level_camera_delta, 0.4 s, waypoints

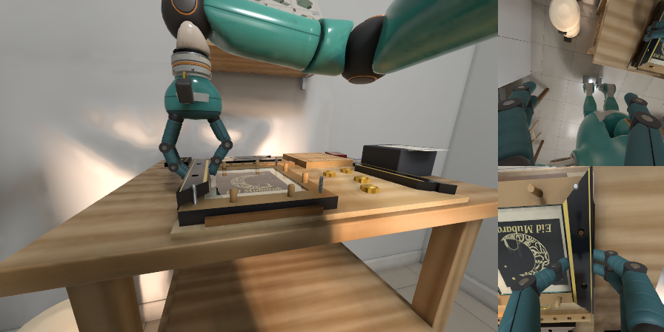R -91 71 292, 0 100 0, -98 0 -21, 29, tips 0 -24 144, 12 22 146, -12 23 146. L -278 -144 85, 0 100 0, 93 0 37, 126, tips 0 75 145, 12 -74 147, -12 -74 147. Base. Camera 926, 0 22 97, 100 0 0

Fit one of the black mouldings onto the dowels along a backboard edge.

R500522501500500500485t500535481i500469486m500470487 L500500501500500500500
